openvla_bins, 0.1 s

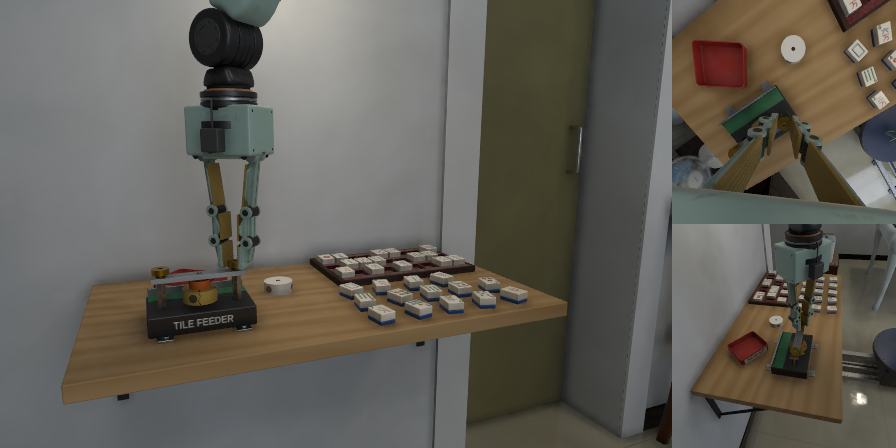R -169 49 826, 0 98 18, 94 6 -34, 25. Camera 312, 0 -98 -18

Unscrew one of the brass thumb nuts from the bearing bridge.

128 128 128 128 97 122 20
